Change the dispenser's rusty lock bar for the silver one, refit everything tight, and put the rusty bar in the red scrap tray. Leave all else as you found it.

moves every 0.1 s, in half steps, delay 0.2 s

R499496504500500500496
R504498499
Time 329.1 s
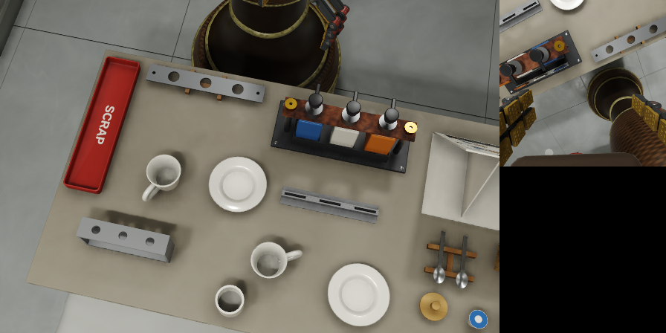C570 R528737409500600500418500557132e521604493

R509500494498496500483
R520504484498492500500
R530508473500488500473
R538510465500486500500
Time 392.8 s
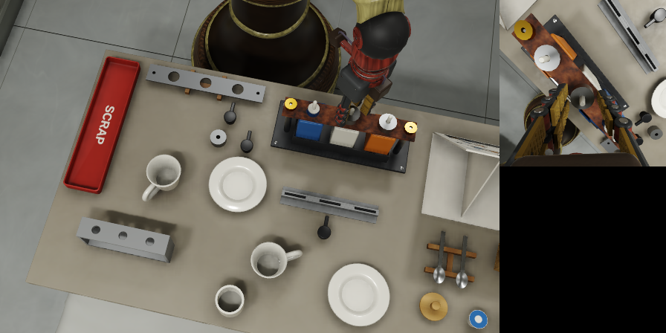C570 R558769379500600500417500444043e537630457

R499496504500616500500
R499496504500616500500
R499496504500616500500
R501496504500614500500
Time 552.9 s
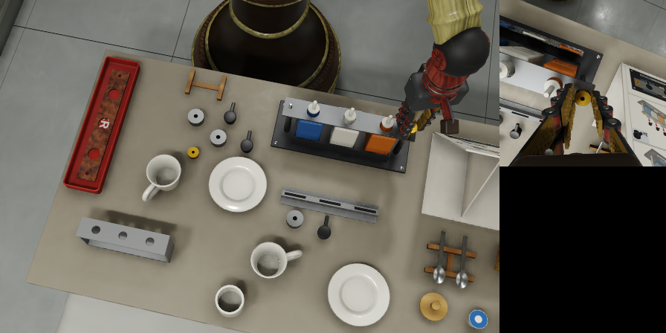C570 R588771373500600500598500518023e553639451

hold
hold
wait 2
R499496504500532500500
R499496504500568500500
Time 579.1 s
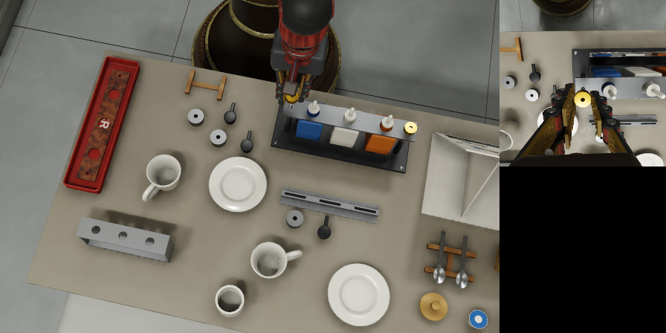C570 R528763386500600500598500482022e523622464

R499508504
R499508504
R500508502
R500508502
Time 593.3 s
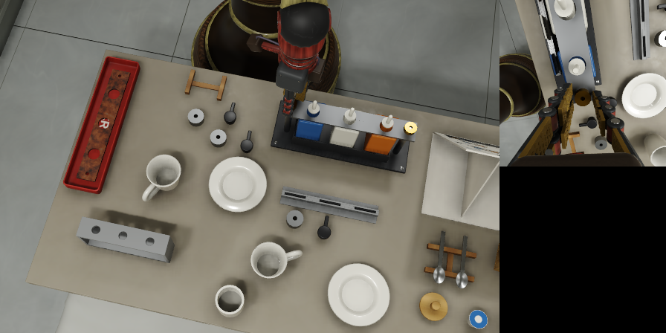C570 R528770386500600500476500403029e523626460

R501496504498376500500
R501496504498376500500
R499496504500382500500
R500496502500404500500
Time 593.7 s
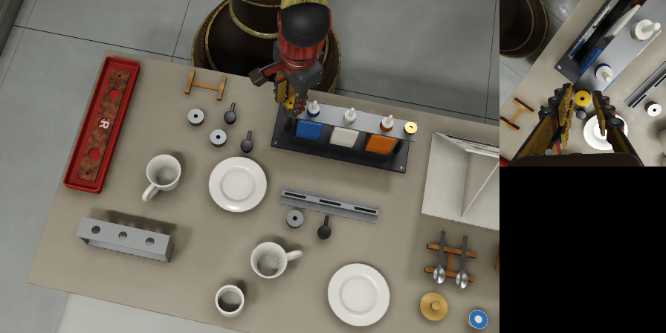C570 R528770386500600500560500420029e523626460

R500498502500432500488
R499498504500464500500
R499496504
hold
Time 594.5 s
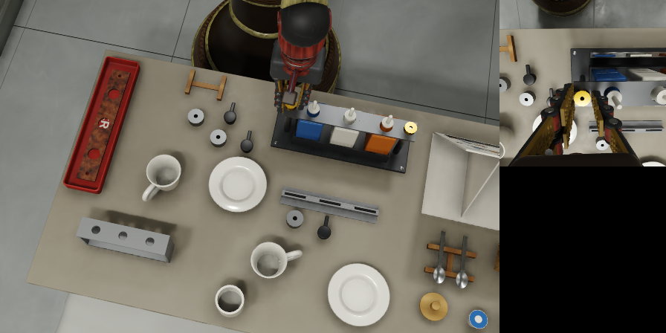C570 R528770386500600500598500482023e523626460

R500496502498500500494
hold
hold
hold
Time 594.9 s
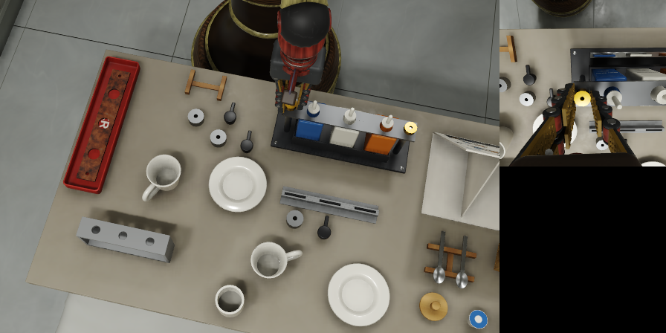C570 R528770386500600500598500482022e523626460

R500496502500532500500
R500496502500566500500
R500496502500596500500
R500498502500612500500
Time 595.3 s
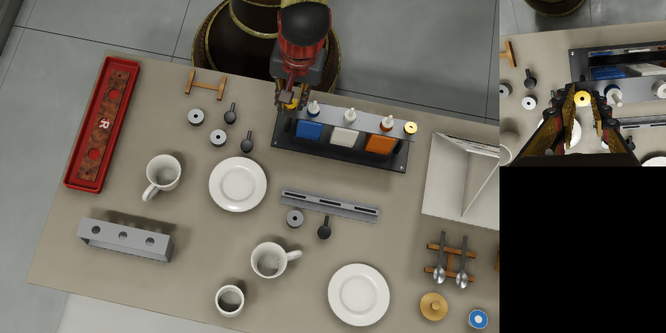C570 R528770386500600500595500468022e523626460

R500498502500620500500
R499498504500622500500
R499498504500624500500
R499496504500624500500
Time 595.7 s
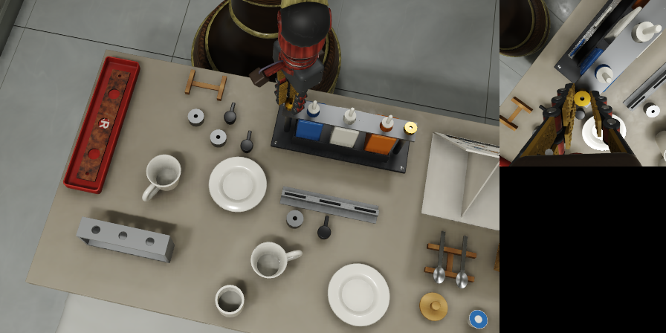C570 R528770386500600500543500410022e523626460

R499498504500624500500
R499498504500624500500
R499498504500624500500
R499498504500622500500
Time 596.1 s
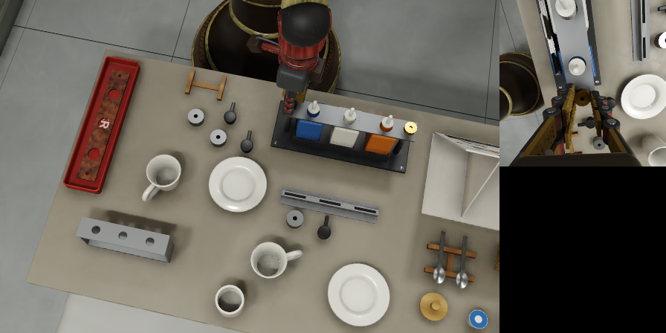C570 R528771386500600500457500410022e523626460

R499498504500622500500
R499496504498624500500
R499496504498624500500
R499498504500624500500
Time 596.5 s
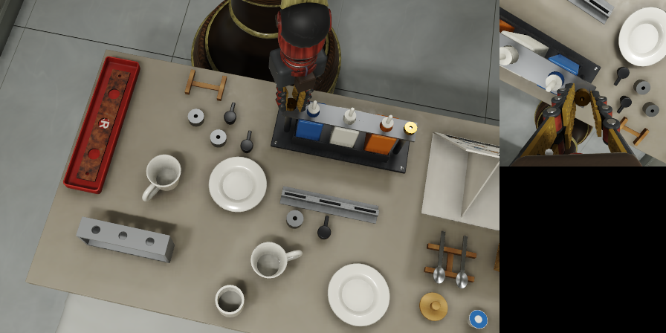C570 R528771386500600500401500487022e523626460

R499498504500624498500
R499498504500624498500
R501498504498622500500
R501498504498622500500
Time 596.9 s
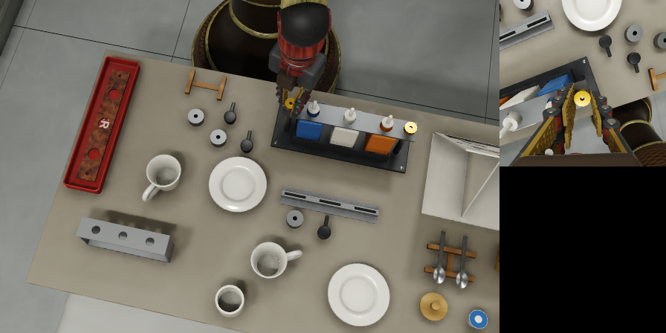C570 R528771386500600500420500560022e523626460

R501498504500624500500
R502496502500624498500
R502496502500624498500
R500496502498624500500
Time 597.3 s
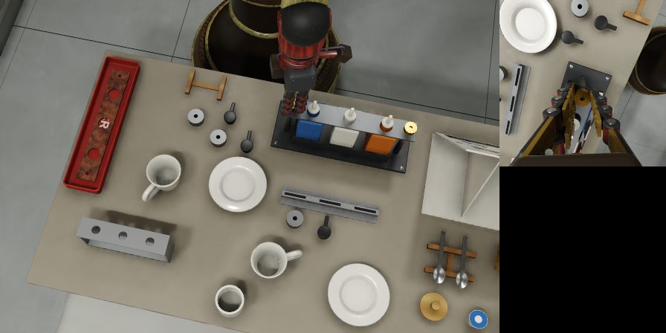C570 R528771386500600500496500600022e523626460

R500496502500624500500
R500496502500618500500
R500496502500596500500
R500496502498568500510
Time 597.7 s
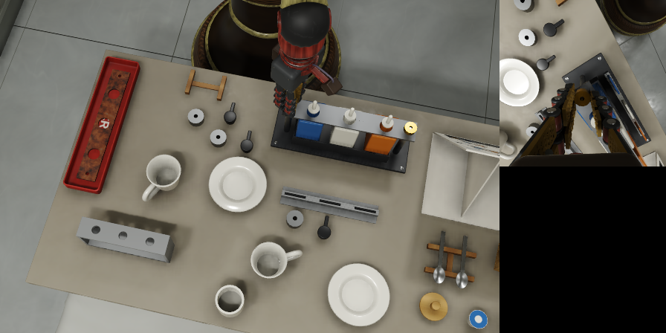C570 R528771386500600500575500567022e523626460

R500496502498536500507
Re503502484
R500496502500502500500
hold
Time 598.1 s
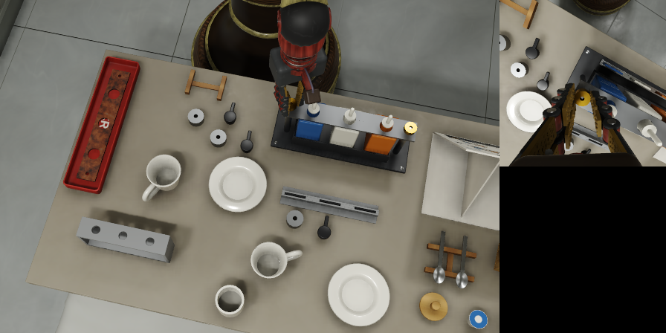C570 R528771386500600500595500530022e523626460

hold
hold
hold
R499498504500494500500
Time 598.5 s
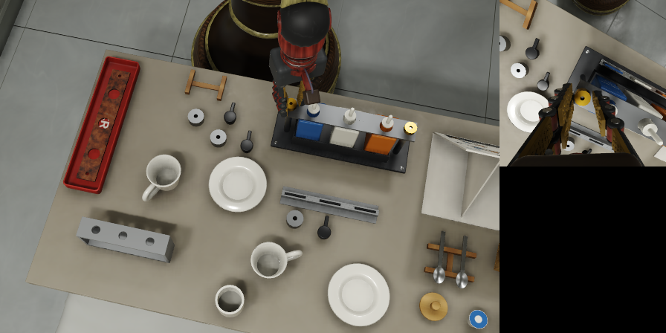C570 R528771386500600500595500530029e523626460

R499498504500468500500
R499496504500436500500
R500496502500406500500
R500496502500388500500
R499496504500378500500
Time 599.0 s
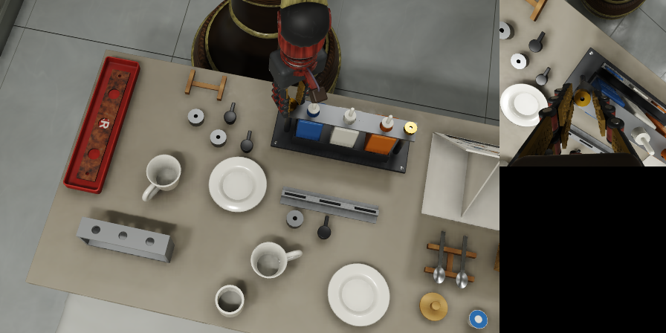C570 R528771386500600500582500558029e523626460

R499496504500376500500
R499496504500376500500
R500496502500378500500
R498496502500378500500
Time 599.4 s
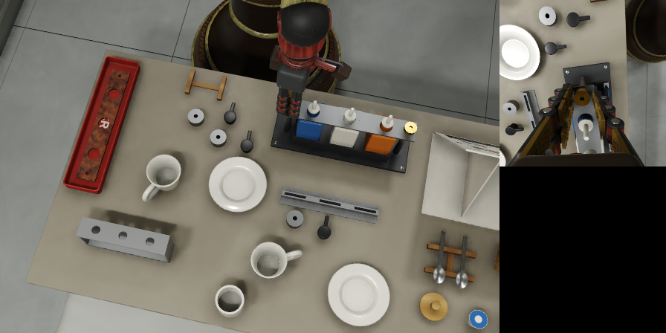C570 R528771386500600500520500598029e523626460

R498496502500376500500
R497496504500376500500
R499496504500378500500
R500496502500378500500
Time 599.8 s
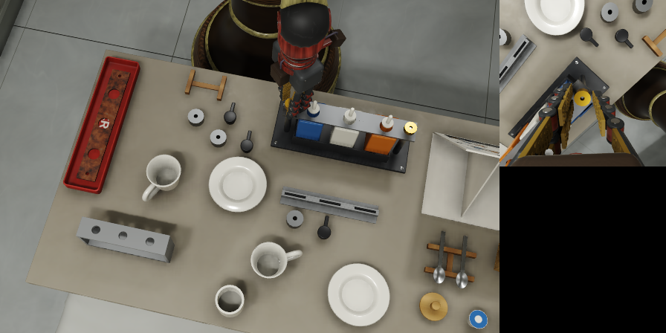C570 R528771386500600500437500577029e523626460

R500498502500376500500
R500498502500376500500
R500496502500378500500
R500496502498378500500
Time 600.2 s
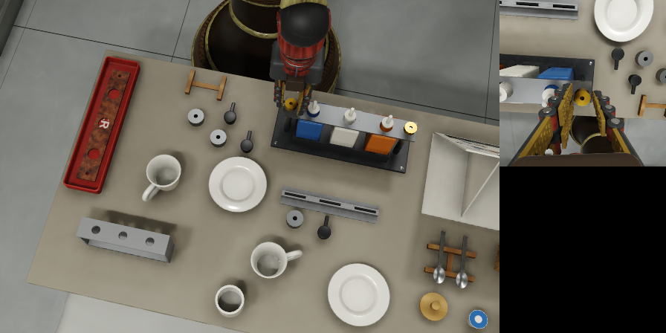C570 R528771386500600500400500500029e523626460

R500496502498376500500
R499496504500376500500
R502496502500376500500
R502496502500378500500
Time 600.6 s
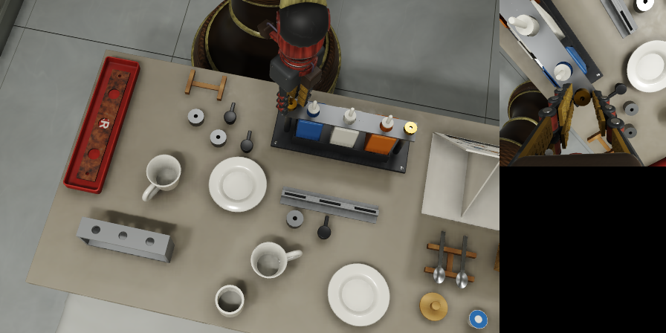C570 R528771386500600500437500423029e523626460

R502496502500378502500
R500496502498376502500
R499498504500376500500
R499496504500378500500
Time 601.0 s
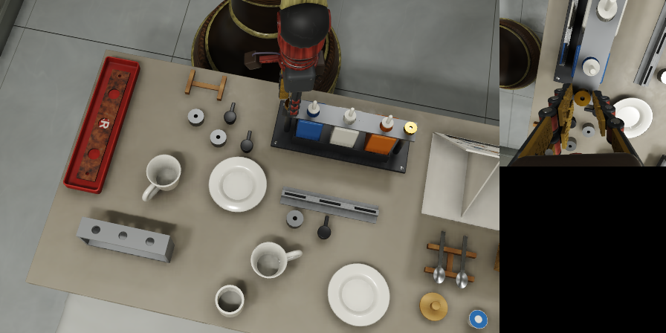C570 R528771386500600500519500402029e523626460

R500496502500382500500
R501496504500404500500
R499496504500432500488
R499496504500464500500
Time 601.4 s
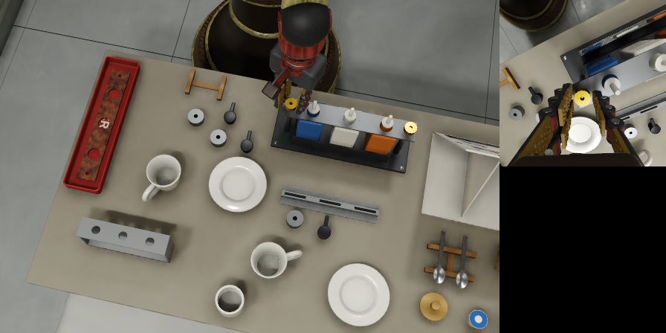C570 R528771386500600500588500452029e523626460

hold
hold
hold
hold
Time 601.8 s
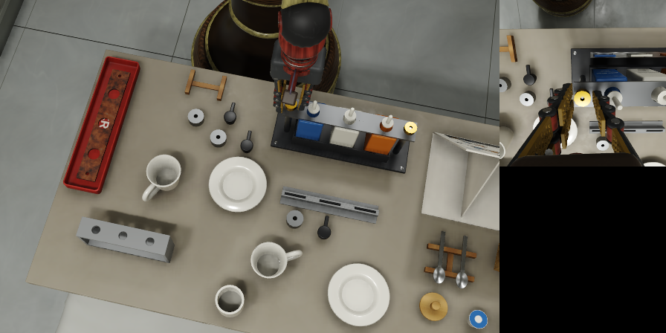C570 R528771386500600500598500482028e523626460

hold
hold
hold
hold
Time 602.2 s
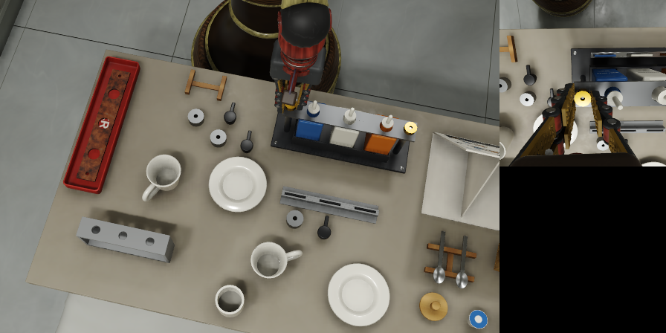C570 R528771386500600500598500482022e523626460

R500496502498530500500
R500496502498566500500
R500496502500596500500
R500496502500612498500
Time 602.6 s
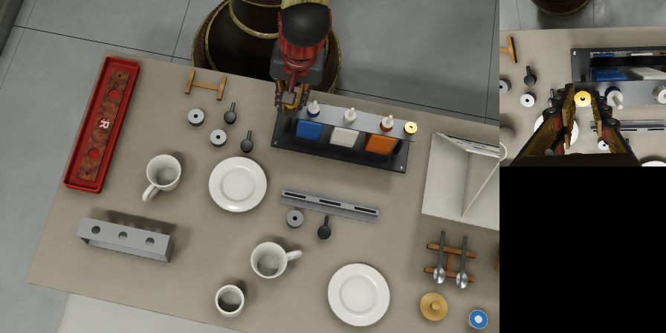C570 R528771386500600500597500475022e523626460

R500496502500622498500
R500496502498624500500
R500496502498624500500
R500496502500622500500
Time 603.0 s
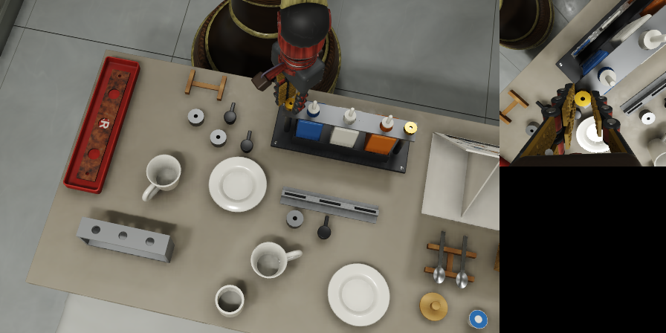C570 R528771386500600500552500415022e523626460

R500496502500622498500
R500496502500624500500
R499496504500624500500
R499496504500624500500
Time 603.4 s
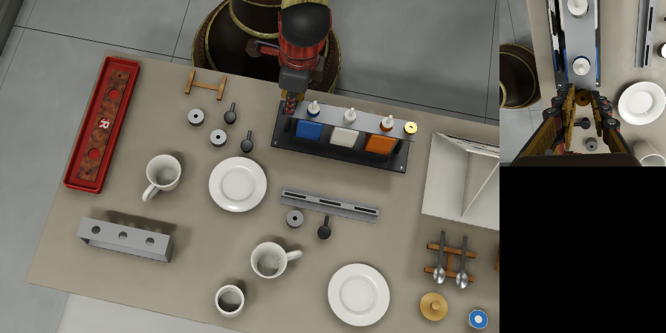C570 R528771386500600500468500405022e523626460

R499496504498624500500
R499496504498624500500
R499496504500622500500
R499496504500622498500
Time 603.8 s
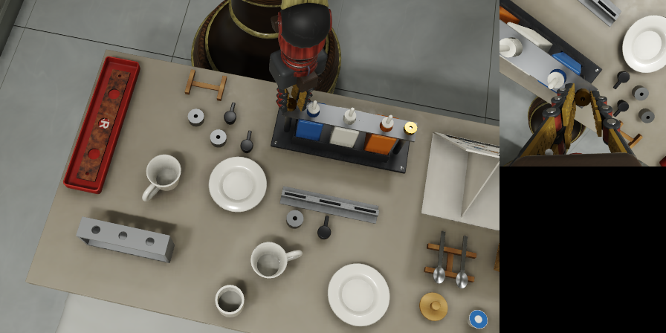C570 R528771386500600500406500466022e523626460

R499496504500624498500
R499496504500624500500
R499496504500624500500
R499496504498624500500
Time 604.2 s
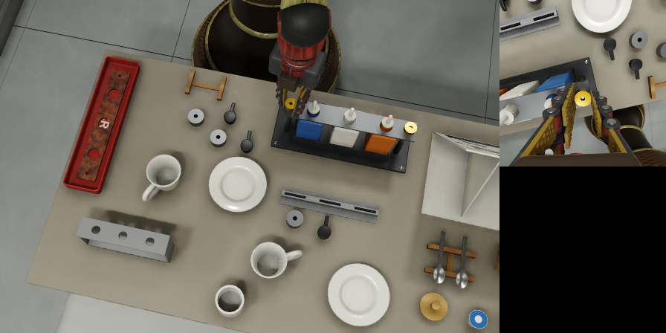C570 R528771386500600500420500560022e523626460

R499496504500622500500
R499496504500622500500
R501496504500624500500
R501496504500624500500
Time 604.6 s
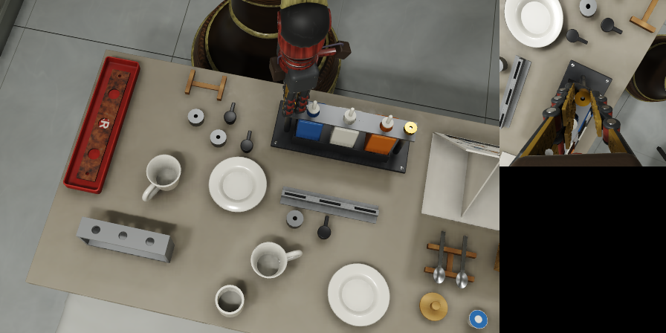C570 R528771386500600500495500600022e523626460

R501496504500624500500
R501496504498618500500
R500496502498596500500
R500496502500568500510
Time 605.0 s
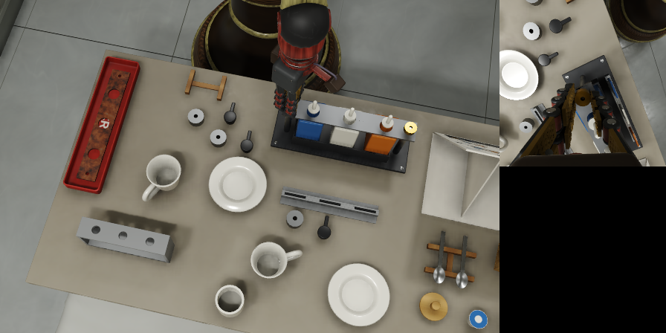C570 R528771386500600500567500574022e523626460

R500496502500536500507
hold
R500496502500502500500
hold
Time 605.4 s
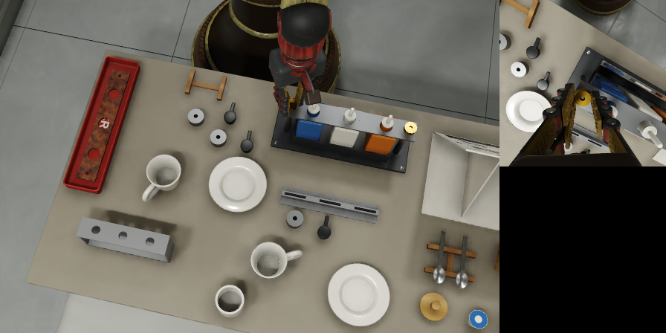C570 R528771386500600500595500531022e523626460

hold
R499496504500494500500
R501496504500470500500
R501496504500440500500
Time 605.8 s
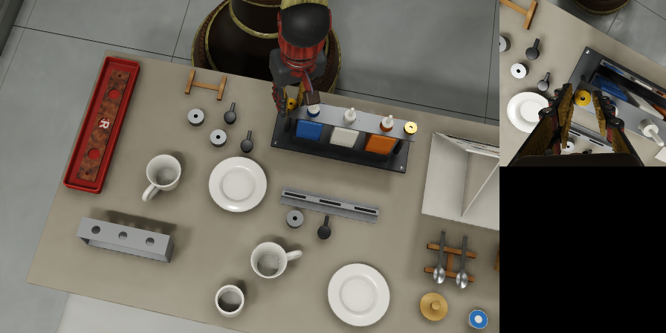C570 R528771386500600500595500530029e523627460

R499496504500412500500
R499496504500394500500
R500498502500384500500
R500498502500382500500
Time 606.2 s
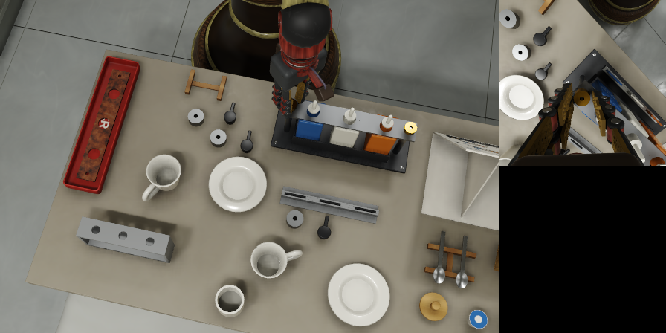C570 R528771386500600500577500564029e523626460

R497496504500384500500
R497496504500384500500
R499496504500384500500
R500496502500384500500
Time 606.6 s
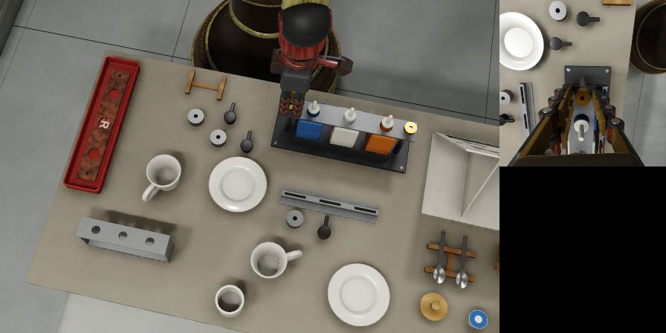C570 R528771386500600500495500600029e523626460

R500496502500384500500
R498496502500384500500
R500496502500384500500
R500496502500384500500
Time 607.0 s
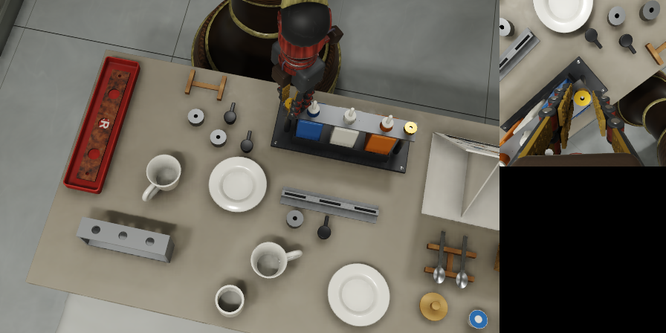C570 R528771386500600500422500563029e523626460

R500496502500384500500
R500496502500388500500
R500496502500408500500
R500498502500436500480
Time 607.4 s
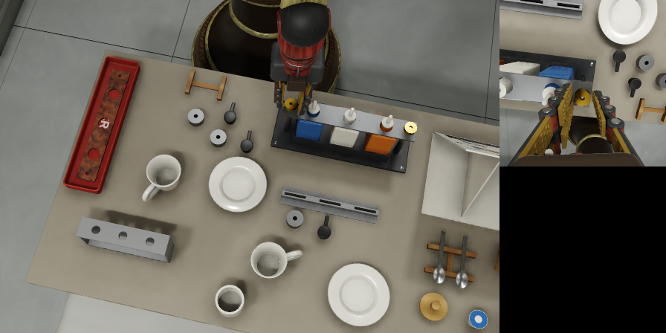C570 R528771386500600500400500495029e523626460

R499498504500466500500
R499496504
hold
hold
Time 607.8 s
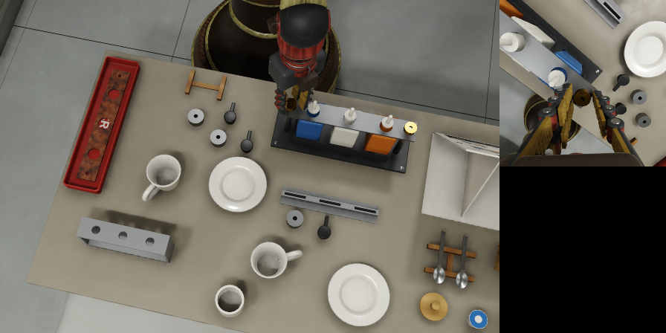C570 R528771386500600500415500448029e523627460

hold
hold
hold
hold
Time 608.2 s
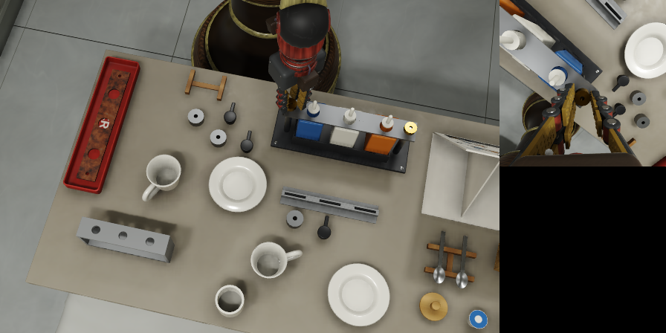C570 R528771386500600500415500448022e523627460

hold
hold
hold
R500496502500528500500
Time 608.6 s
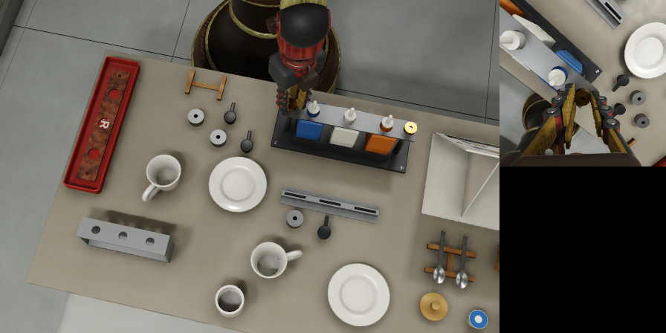C570 R528771386500600500415500448022e523627460

R499496504500560500500
R499496504500588500500
R499496504500602500500
R501496504500610500500
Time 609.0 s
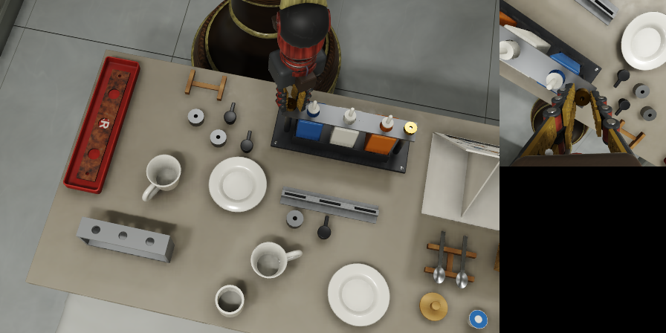C570 R528771386500600500406500466021e523627460

R502496502500610500500
R502496502500610500500
R502496502498612500500
R502496502500612500500
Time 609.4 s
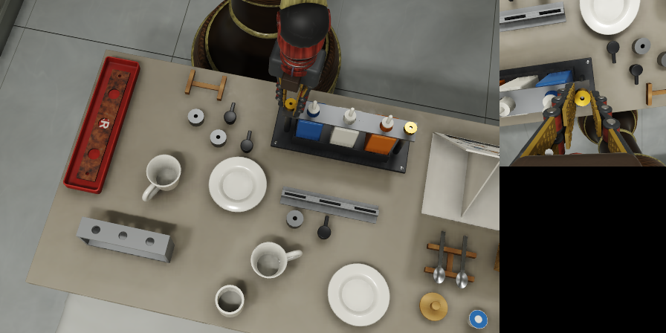C570 R528771386500600500413500548021e523627460

R500496502500608500500
R500496502500588500500
R500496502500564500500
R500496502500552500500
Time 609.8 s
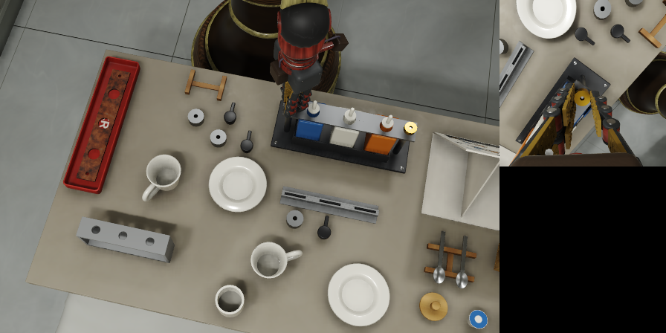C570 R528771386500600500464500593021e523627460

R500496502500548500500
R500496502500544500500
R500496502500540500500
R500496502500532500500
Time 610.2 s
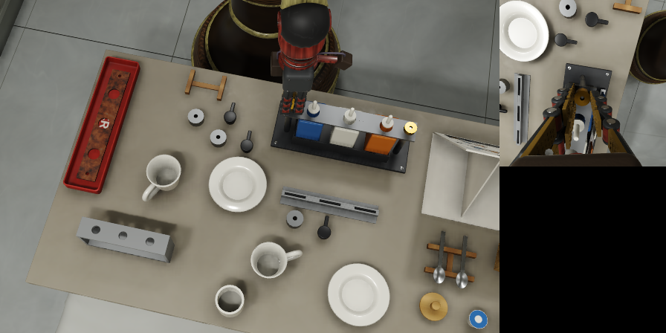C570 R528771386500600500509500600021e523627460

R500496502500524500500
R500496502500514500500
hold
Re502498490
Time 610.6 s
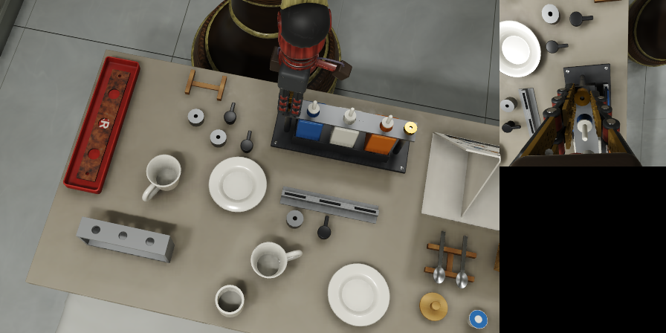C570 R528771386500600500529500596022e523627460

hold
hold
R500496502498510500500
R500496502498520500500
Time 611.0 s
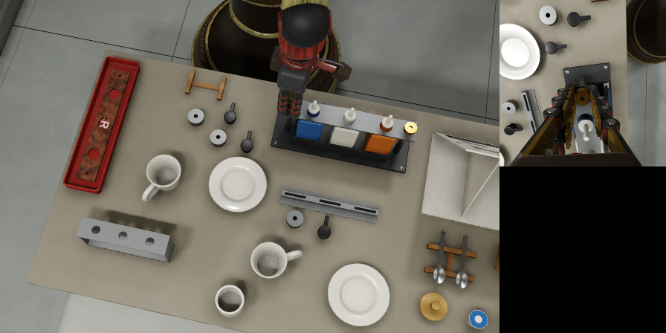C570 R528771386500600500529500596021e523626460

R499496504500524500500
R499496504500522500500
R499496504500514500500
hold
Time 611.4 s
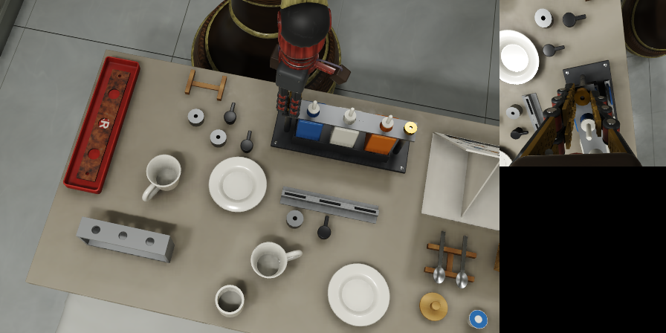C570 R528771386500600500539500592022e523626460

hold
R499496504500502500510
R499496504500502500508
hold
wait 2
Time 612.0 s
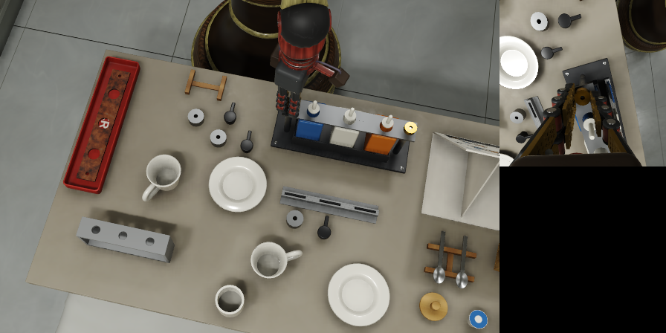C570 R528771386500600500544500590021e523626460

hold
hold
hold
R500488502
R499478504
